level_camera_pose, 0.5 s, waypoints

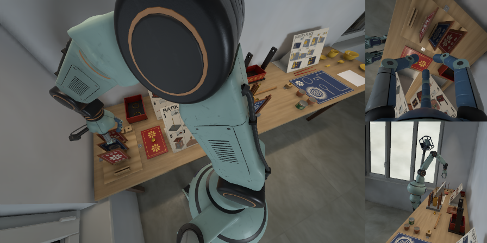R -304 485 246, -10 100 2, -37 -6 93, 36, tips 0 -26 146, 22 13 146, -23 13 146. Base. Head -32 57. Camera 1550, 0 84 54, 100 0 0
R424621312490600502463494593036t500500500i500500500m500500500 B500500500 E500500

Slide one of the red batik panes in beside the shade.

R409637301501600495463505593036
